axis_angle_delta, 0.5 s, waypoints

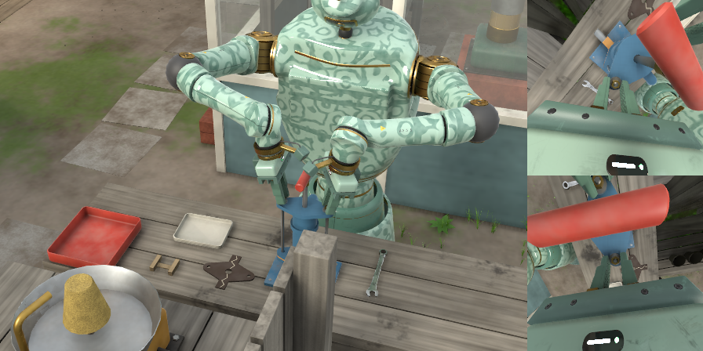R 532 -36 246, -1 21 -98, 100 3 0, 19. L 531 78 246, -1 -21 -98, -84 -52 12, 19. Base. Camera 1803 385 1316, -75 -28 -60, -33 94 -2

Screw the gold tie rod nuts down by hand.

right position: 0.0 -0.1 0.0; rotation: 0.01 -0.21 0.98 69.6
left position: 0.1 -0.2 0.0; rotation: 0.01 0.20 0.98 69.7
base: 0.0 0.0 0.0
